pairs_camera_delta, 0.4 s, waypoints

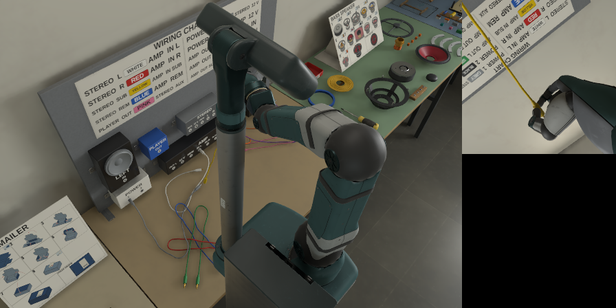R 39 -297 1074, 26 -89 38, -96 -28 2, 1, tips 19 34 106, 19 56 108, 7 45 62. Base. Camera 1326, 0 -64 -77

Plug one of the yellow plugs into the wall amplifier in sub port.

position x=+3 y=-1 z=+2 rotation rx=+0.3 ry=-0.5 rz=-0.2 grip=-1 thumb thumb_x=+1 thumb_y=+5 thumb_z=-2 index index_x=+1 index_y=-5 index_z=-3 middle middle_x=+0 middle_y=+0 middle_z=+0 | base forward=+79 left=+0 turn_left=-0.2
